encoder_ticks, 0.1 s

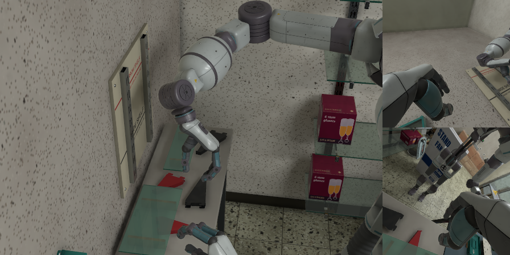R joints 97 23 -100 91 -60 75 62, 590 72 245, 21 26 -94, -97 14 -18, 43, tips 22 27 153, 30 90 155, 6 89 154. L joints -2 18 32 110 126 -48 -84, 550 417 302, 85 -47 -25, -21 13 -97, 31, tips 22 -32 153, 30 -83 155, 6 -84 154. Torso joints 563. Base. Camera 383 1303 1256, 15 -81 -56, -98 -18 0
3155,2312,907,3082,1367,2899,2752,43,22,27,153,30,90,155,6,89,154,2021,2258,2407,3304,3481,1503,1089,31,22,-32,153,30,-83,155,6,-84,154,563,0,0,2048

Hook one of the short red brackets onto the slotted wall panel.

3127,2315,904,3061,1377,2851,2819,43,22,27,153,30,89,154,6,90,155,2021,2257,2408,3304,3482,1502,1089,31,22,-32,153,30,-83,154,6,-84,154,563,0,0,2048
